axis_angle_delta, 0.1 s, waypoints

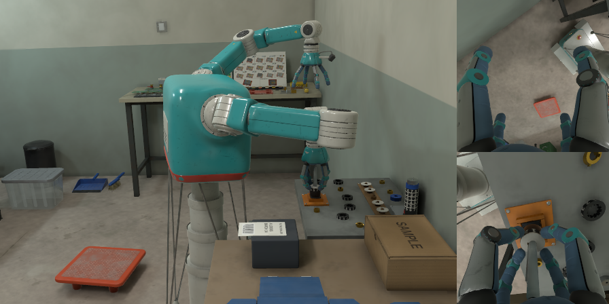R 320 -226 54, 0 -1 -100, 33 -94 1, 35, tips 0 -25 123, 23 0 123, 0 24 123, -25 0 123. L 489 275 295, 0 0 -100, 0 -100 0, 126, tips 0 73 123, 73 0 123, 0 -73 123, -73 0 123. Base. Camera -206 -1588 583, 18 95 -28, 98 -19 -4

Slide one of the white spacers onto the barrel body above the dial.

right position: 0.1 0.0 1.9; gripper: 4.0; thumb: 0.0 -0.2 0.0; index: 0.4 0.0 0.0; middle: 0.0 0.3 0.0; ring: -0.3 0.0 0.0
left position: 0.1 0.0 0.0; rotation: 0.62 -0.02 -0.78 0.1
base: 0.0 0.0 0.0
